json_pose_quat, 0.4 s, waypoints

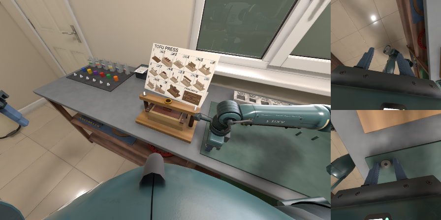R 320 -216 20, 0 0 -100, 88 -47 0, 36. L 328 429 218, 0 -1 -100, 42 -91 0, 60. Base. Camera 109 -6 478, 69 -6 -72, -8 -100 0
{"right": {"position": [0.320, -0.216, 0.020], "rotation": [0.001, 0.858, 0.513, -0.002], "gripper": 0.036}, "left": {"position": [0.328, 0.429, 0.218], "rotation": [0.003, 0.976, 0.217, -0.003], "gripper": 0.060}, "base": [0.000, 0.000, 0.000]}

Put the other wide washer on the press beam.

{"right": {"rotation": [0.004, 0.858, 0.513, 0.002], "gripper": 0.000}}
